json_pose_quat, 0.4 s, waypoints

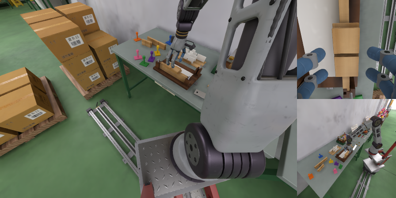R 794 -102 127, 0 1 -100, -56 83 0, 61, tips 18 -39 147, 18 38 147, -18 39 147, -18 -38 146. Base. Camera 292 175 519, 54 -12 -83, -21 -98 0
{"arm": {"position": [0.794, -0.102, 0.127], "rotation": [0.000, -0.293, 0.956, 0.003], "gripper": 0.061, "thumb": [0.018, -0.039, 0.147], "index": [0.018, 0.038, 0.147], "middle": [-0.018, 0.039, 0.147], "ring": [-0.018, -0.038, 0.146]}, "base": [0.000, 0.000, 0.000]}

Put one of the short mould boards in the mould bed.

{"arm": {"position": [0.789, -0.094, 0.131], "rotation": [0.007, -0.293, 0.956, -0.016], "gripper": 0.043, "thumb": [0.018, -0.028, 0.147], "index": [0.018, 0.028, 0.147], "middle": [-0.018, 0.028, 0.147], "ring": [-0.018, -0.028, 0.146]}}
